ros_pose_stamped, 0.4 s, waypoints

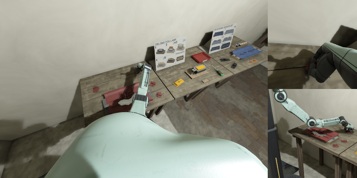R 789 -271 19, 20 28 -94, 90 -42 7, 0, tips 22 46 128, 25 64 130, 8 53 78, -14 50 69. Camera 97 -21 781, 52 -16 -84, -30 -96 0
pose: {position: {x: 0.7894, y: -0.2706, z: 0.0191}, orientation: {x: -0.827, y: -0.534, z: -0.164, w: 0.064}}
gripper: {position: 0.0000}
thumb: {thumb_x: 0.0221, thumb_y: 0.0464, thumb_z: 0.1281}
index: {index_x: 0.0249, index_y: 0.0644, index_z: 0.1302}
middle: {middle_x: 0.0080, middle_y: 0.0529, middle_z: 0.0776}
ring: {ring_x: -0.0138, ring_y: 0.0505, ring_z: 0.0694}

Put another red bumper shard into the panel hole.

pose: {position: {x: 0.7385, y: -0.2405, z: 0.0568}, orientation: {x: -0.823, y: -0.539, z: -0.164, w: 0.067}}
thumb: {thumb_x: 0.0234, thumb_y: 0.0555, thumb_z: 0.1232}
index: {index_x: 0.0264, index_y: 0.0553, index_z: 0.1250}
middle: {middle_x: 0.0080, middle_y: 0.0534, middle_z: 0.0764}
ring: {ring_x: -0.0138, ring_y: 0.0508, ring_z: 0.0685}
